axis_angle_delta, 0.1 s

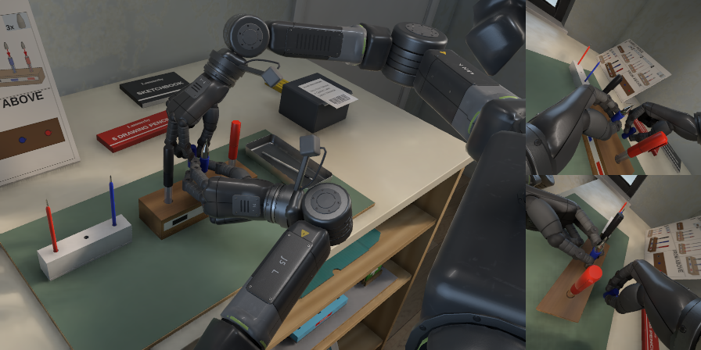R 565 -161 864, 0 -1 -100, 36 93 -1, 6, tips 15 35 125, 23 54 125, 6 58 125, -10 43 56, -22 42 51. L 502 -105 892, 85 -49 -21, -50 -87 1, 8, tips 15 -34 124, 24 -57 125, 7 -59 125, -10 -42 56, -22 -42 50. Base. Camera 136 432 1376, 35 -72 -60, -85 -51 12

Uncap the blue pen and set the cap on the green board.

right position: 0.0 0.0 -2.1; rotation: 0.90 0.13 0.42 0.1; gripper: 0.0; thumb: 0.0 1.2 -0.3; index: -0.1 -0.6 -0.2; middle: 0.0 -0.7 -0.3; ring: 0.0 -0.1 0.0; little: 0.1 -0.1 0.0
left position: 0.0 0.0 0.0; rotation: -0.39 -0.91 0.15 0.1; gripper: 0.0; thumb: 0.1 -1.7 -0.6; index: -0.2 0.9 -0.3; middle: -0.1 0.8 -0.4; ring: 0.0 0.0 0.0; little: 0.0 0.0 0.0
base: 0.0 0.0 0.0
